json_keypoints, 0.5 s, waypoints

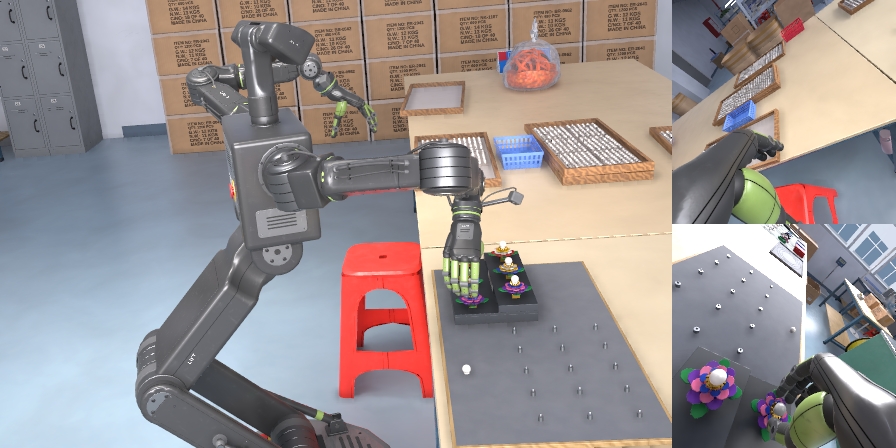R 383 -276 74, 0 0 -100, -46 -89 0, 25, tips 16 26 124, 21 67 126, 4 67 125, -12 67 122, -28 69 109. L 314 457 253, 0 0 -100, -100 0 0, 96, tips 15 12 123, 21 -106 124, 4 -106 125, -13 -107 122, -28 -104 102. Base. Camera -154 -1725 815, 17 92 -35, 97 -21 -9
{"right": {"points": [382.9, -275.7, 194.1, 393.4, -256.2, 74.0, 372.6, -296.4, 74.2], "thumb": [15.8, 26.5, 123.9], "index": [21.2, 66.8, 125.7], "middle": [4.1, 66.6, 125.1], "ring": [-12.5, 67.1, 121.8], "little": [-28.0, 68.5, 109.5]}, "left": {"points": [314.3, 456.8, 373.3, 256.3, 456.6, 253.3, 372.3, 456.6, 253.3], "thumb": [15.0, 12.0, 123.1], "index": [21.1, -105.6, 124.2], "middle": [4.0, -106.2, 125.3], "ring": [-12.6, -106.9, 121.5], "little": [-28.2, -104.4, 102.2]}, "base": [0.0, 0.0, 0.000]}

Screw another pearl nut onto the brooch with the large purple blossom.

{"right": {"points": [382.7, -276.2, 193.7, 403.2, -269.4, 73.5, 361.5, -284.8, 73.8], "thumb": [15.7, 26.7, 123.9], "index": [21.1, 67.5, 126.6], "middle": [3.7, 66.9, 124.5], "ring": [-12.5, 67.2, 121.8], "little": [-28.0, 68.8, 109.5]}, "left": {"points": [314.1, 455.9, 373.6, 256.1, 455.9, 253.6, 372.1, 455.9, 253.6]}, "base": [0.1, 0.4, 0.000]}
